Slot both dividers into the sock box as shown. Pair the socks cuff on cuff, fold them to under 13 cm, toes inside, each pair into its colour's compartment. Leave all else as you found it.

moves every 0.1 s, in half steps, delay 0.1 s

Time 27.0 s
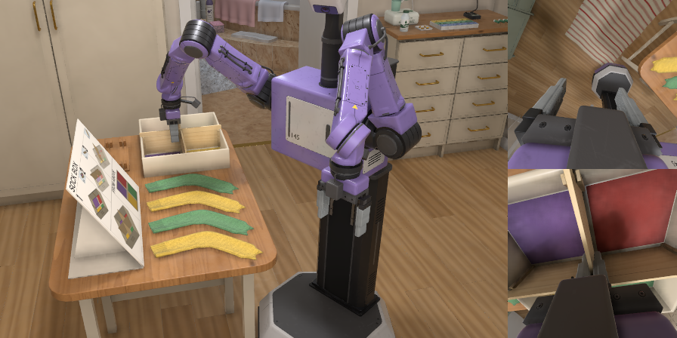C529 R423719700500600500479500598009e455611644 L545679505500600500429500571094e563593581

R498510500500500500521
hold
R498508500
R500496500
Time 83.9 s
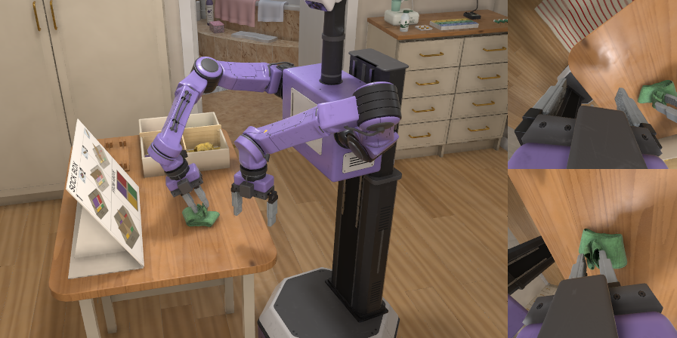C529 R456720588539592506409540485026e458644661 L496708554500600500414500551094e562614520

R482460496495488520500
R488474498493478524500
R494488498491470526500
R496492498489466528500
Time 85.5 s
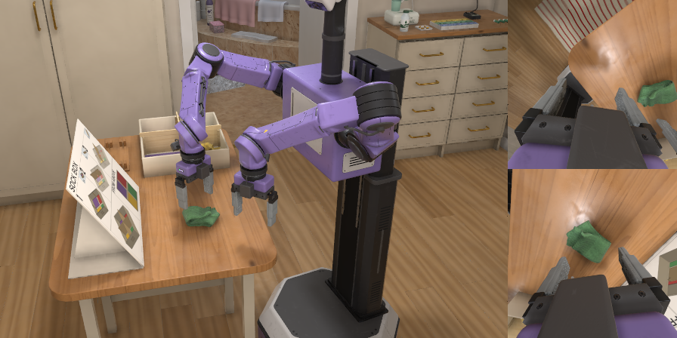C529 R454713587500600500443500418094e458635667 L496708554500600500414500551094e562614520

R502502500500452500500
R502502500500452500500
R502502500500452500500
R502502500500452500500
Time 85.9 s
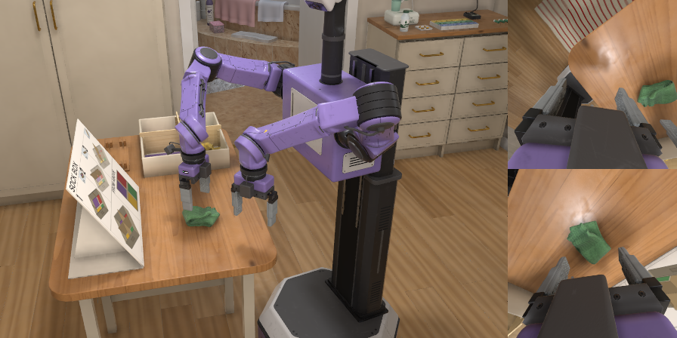C529 R454713587500600500467500406094e457638668 L496708554500600500414500551094e562614520

R502502500500452500500
R502502500500456500500
R502502500500462500500
R502502500500472500500
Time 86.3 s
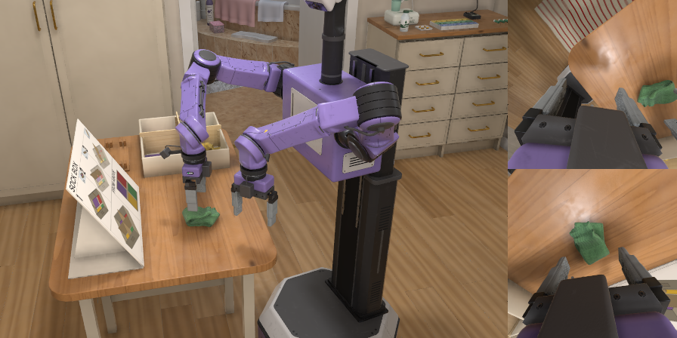C529 R454714587500600500491500400094e456640669 L496707554500600500414500551094e562614520

hold
R500500500500492500500
hold
hold
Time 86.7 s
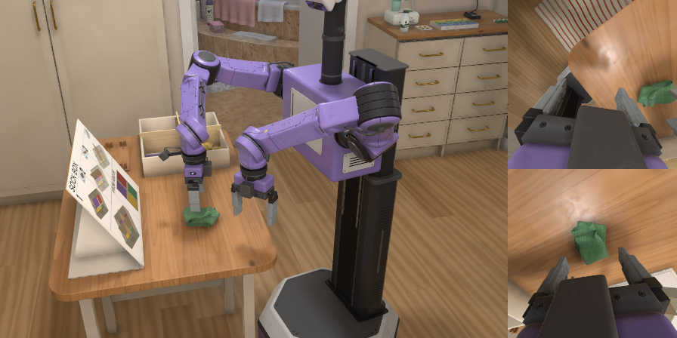C529 R454714587500600500498500400094e456641669 L496708554500600500414500551094e562614520

hold
R504518502500498500500e496514502
R506538504500496500500e494522502
R506558504e492534500
R504570504e492540498
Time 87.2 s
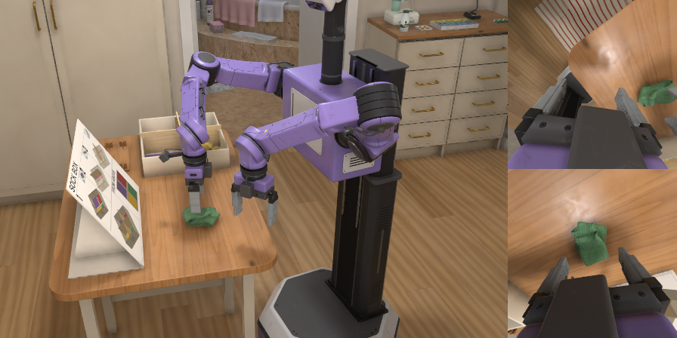C529 R455717587500600500500500400094e455644669 L496708554500600500414500551094e562614520

R502570502
R502564502
R502550500
R502536500
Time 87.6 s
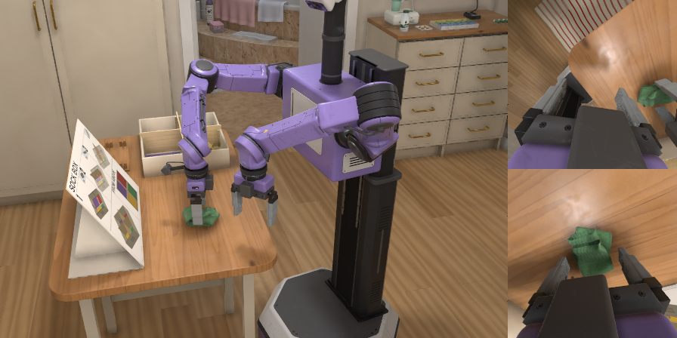C529 R455727587500600500500500400094e455648668 L496708554500600500414500551094e562614520

R500522500
R500510500498500500460
R498504500500500500460
R496502500500500500460
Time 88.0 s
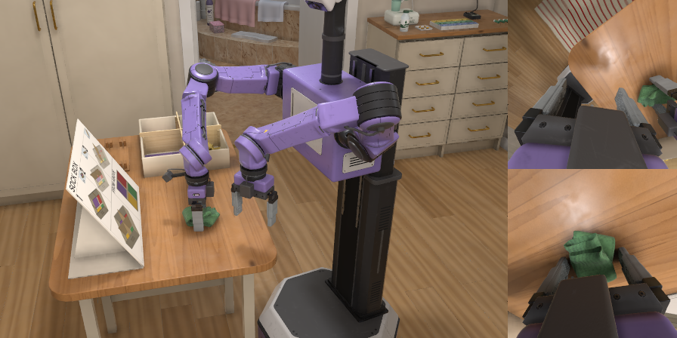C529 R455731587500600500500500400076e455650667 L496707554500600500414500551094e562614520

R496502500500500500490
R496502500500500500490
R498502500500500500490
R498502500500500500490 L500500500
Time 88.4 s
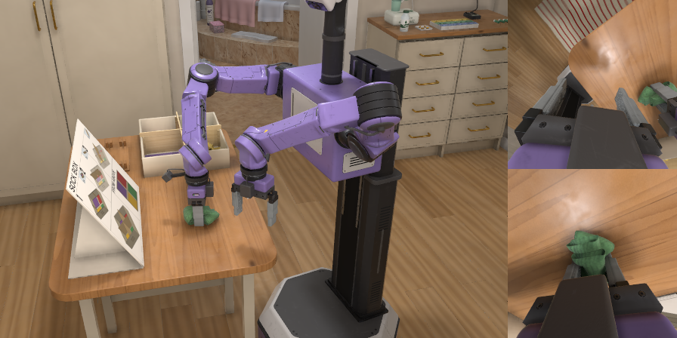C529 R455731587500600500500500400041e455650667 L496707554500600500414500551094e562614520

R498502500500500500490
R498502500500500500490
R498502500500500500490
R500502500500500500490
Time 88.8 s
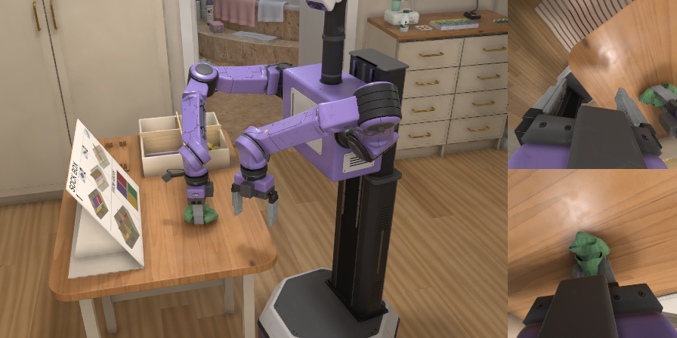C529 R455731587500600500500500400022e455650667 L496707554500600500414500551094e562614520

hold
hold
hold
R500502502500500500496
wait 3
R500482506
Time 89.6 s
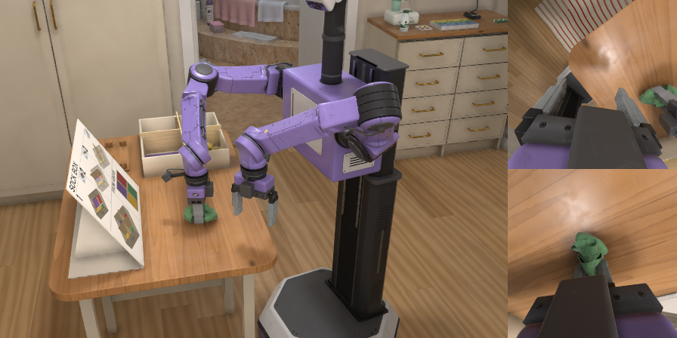C529 R455731587500600500500500400016e455650667 L496708554500600500414500551094e562614520

R498460514
R497432524e497466534
R497416538500502500500
R494416566500514500500
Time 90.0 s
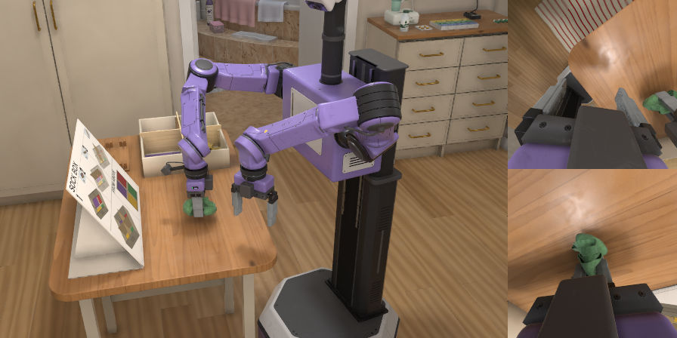C529 R454723590500600500500500400016e454646672 L496708554500600500414500551094e562614520

R492424594500526500500
R491436618502536498500e503452618
R489444634502542498500
R490450642502544498500
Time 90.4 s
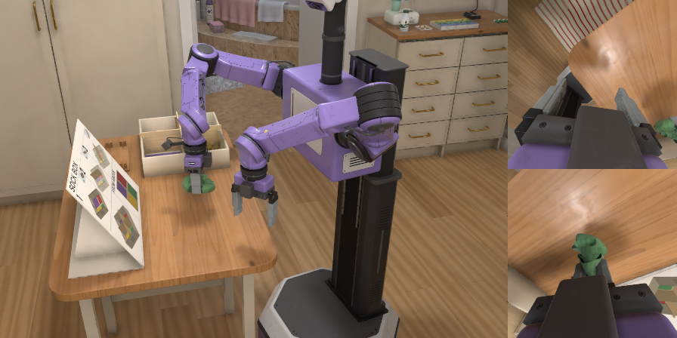C529 R453713604499600499487499401016e454639683 L496708554500600500414500551094e562614520

R490454646502546500500
R490460648502546500500e540486645
R490466648502546498500
R488472650502546498500
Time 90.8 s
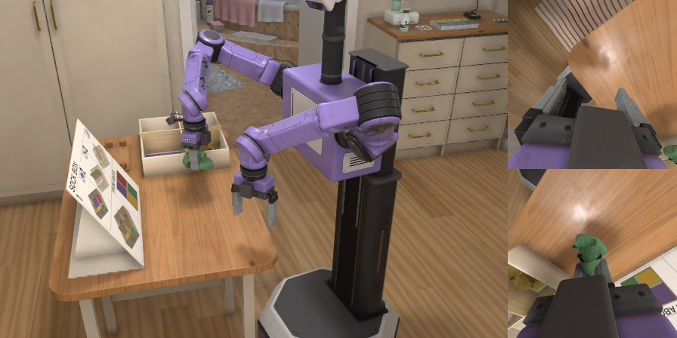C529 R451705630499600499461499408016e460634712 L496708554500600500414500551094e562614520

R488480652502546498500
R488488652502546498500
R490494652502544500500e581568630
R490498652502544500500
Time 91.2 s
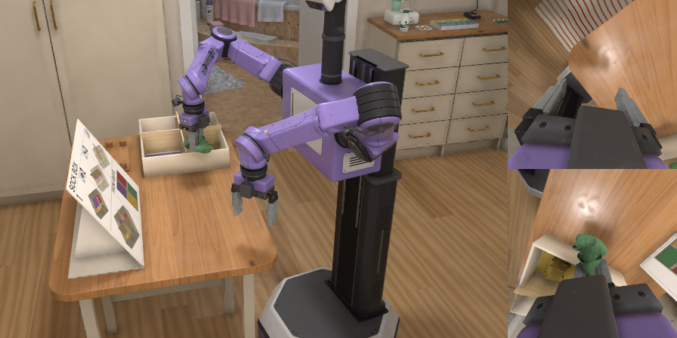C529 R448702653500600499440499420015e471640734 L496708554500600500414500551094e562614520

R490502652502544500500
R488504654502544498500
R488506652502544498500
R488506652502544498500
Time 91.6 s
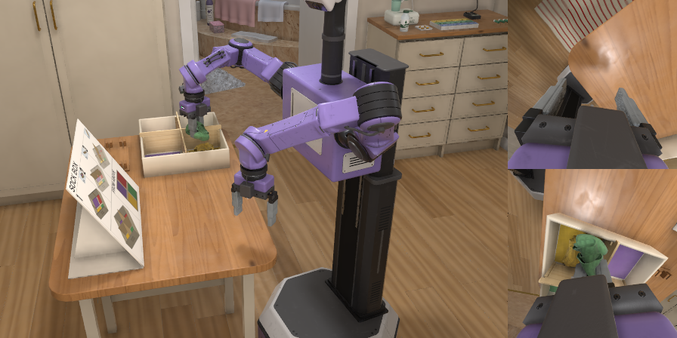C529 R446702677500600499423499436015e487657751 L496707554500600500414500551094e562614520

R488506652502546500500
R488504654502546500500
R488504656502546500500
R488504652504544498500
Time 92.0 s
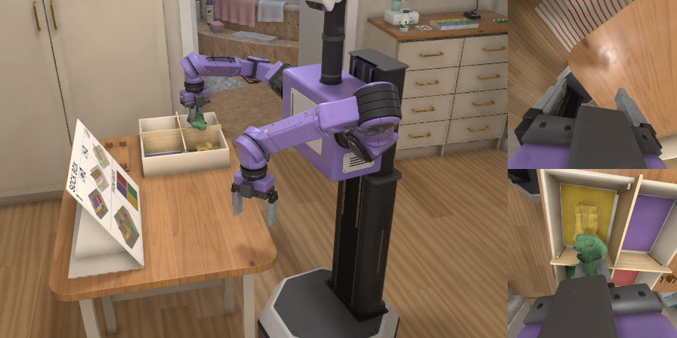C529 R444703698499600499411499454015e499671755 L496707554500600500414500551094e562614520

R490506644504542498500
R491504622502534498500
R494504594502526500500e542504507
R498502560502516500500
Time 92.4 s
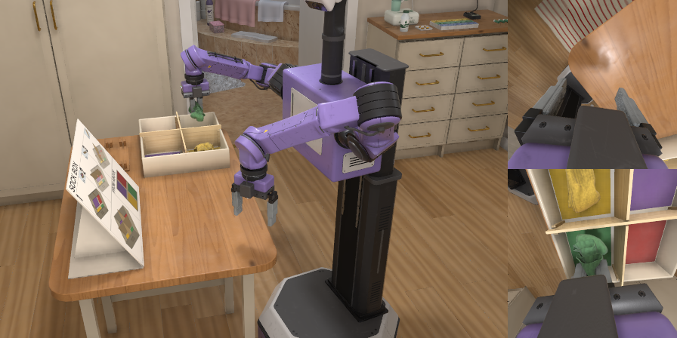C529 R442703721500600499403500475015e512679757 L496707554500600500414500551094e562614520

hold
hold
R498500504502502500500
hold
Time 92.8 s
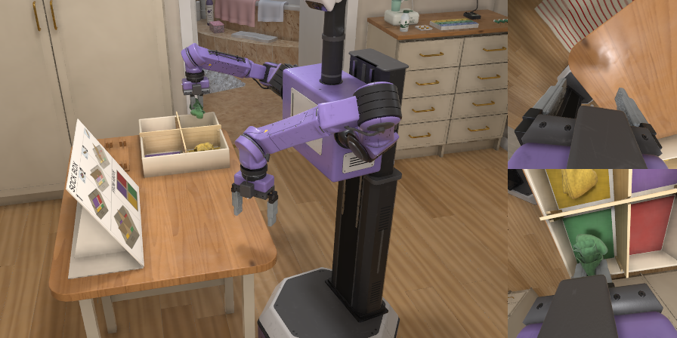C529 R442703725500600500402500478015e514678758 L496708554500600500414500551094e562614520

hold
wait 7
R502502500
R506516502
R510536502
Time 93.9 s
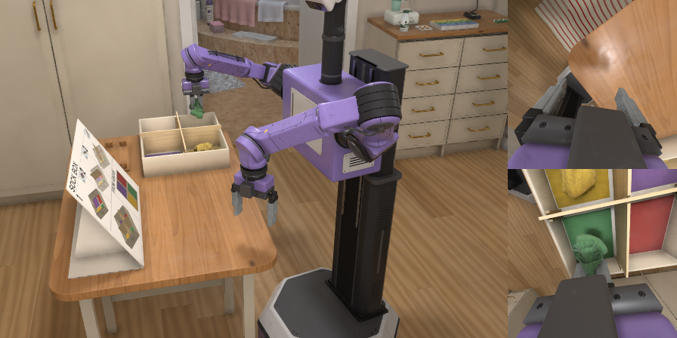C529 R442704725500600500402500479015e514678758 L496708554500600500414500551094e562614520

R510564502
R508584502
R504596500e525562479
R502596500e523564475
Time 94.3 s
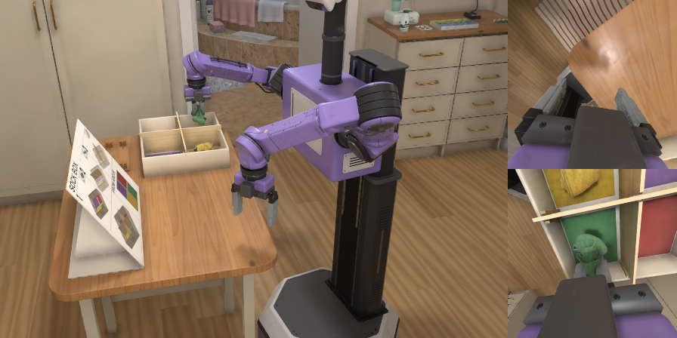C529 R443714725500600500402500479015e518685756 L496707554500600500414500551094e562614520

R500580498
R500560498
R500542498
R500530500500500500517
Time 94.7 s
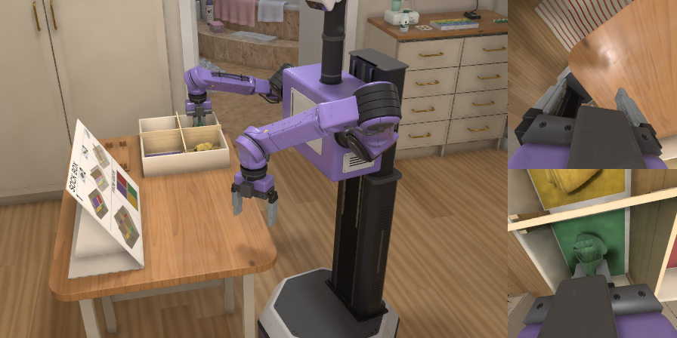C529 R443726725500600500402500479015e520692753 L496707554500600500414500551094e562614520

R500520500
R498510500500500500532
R494504500
R494500498500502500532
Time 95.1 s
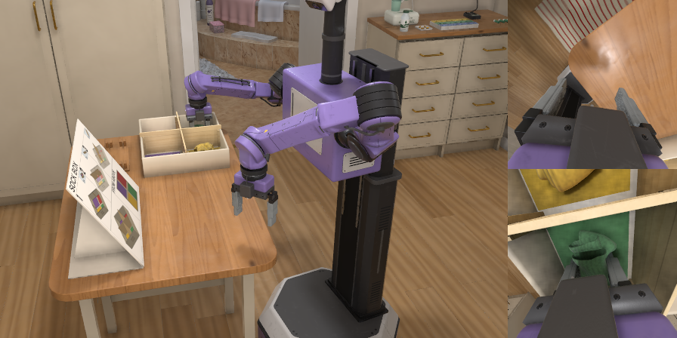C529 R443729725500600500402500478062e520694752 L496708554500600500414500551094e562614520

R492500498
hold
hold
hold
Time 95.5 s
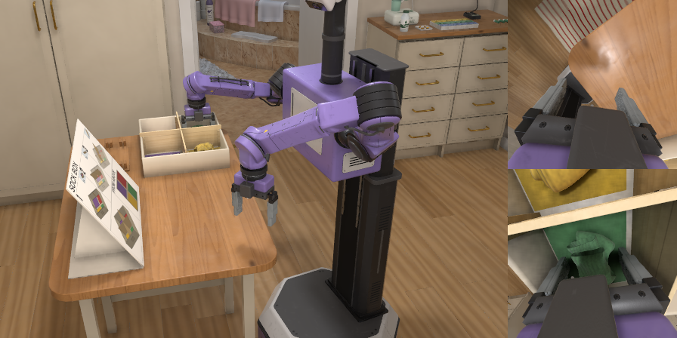C529 R442729725500600500402500479094e519693752 L496708554500600500414500551094e562614520

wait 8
R500480498
R500456500e490480510
R498424500
R500400500
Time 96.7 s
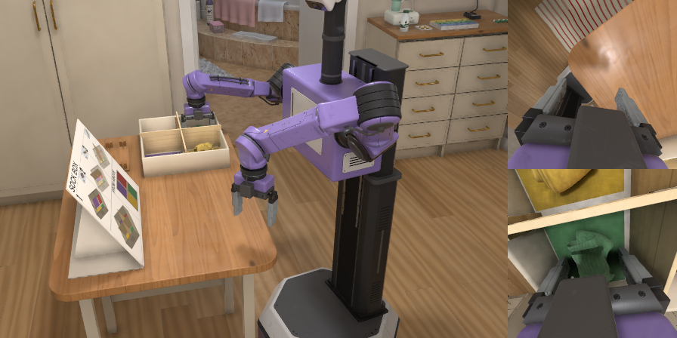C529 R442726725500600500402500479094e518690754 L496708554500600500414500551094e562614520

R500382500
R500374498
R500370498
R500374498
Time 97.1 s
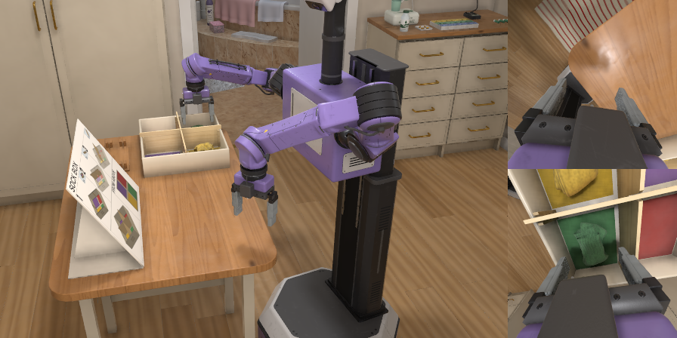C529 R442707725500600500402500480094e514678758 L496707554500600500414500551094e562614520

R500392498500498500500
R500418498e482444506
R500450498e492462504
R500474498
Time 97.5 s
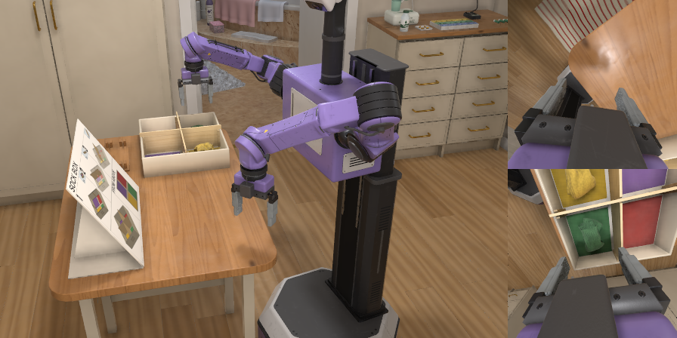C529 R442691725500600500402500479094e511669759 L496708554500600500414500551094e562614520

hold
hold
hold
hold
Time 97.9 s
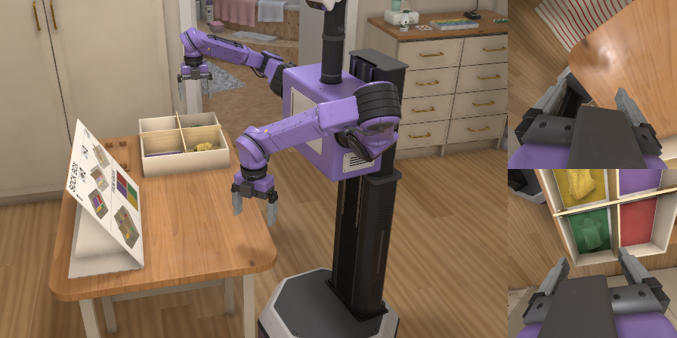C529 R442689725500600500402500479094e511668759 L496708554500600500414500551094e562614520

hold
hold
hold
hold
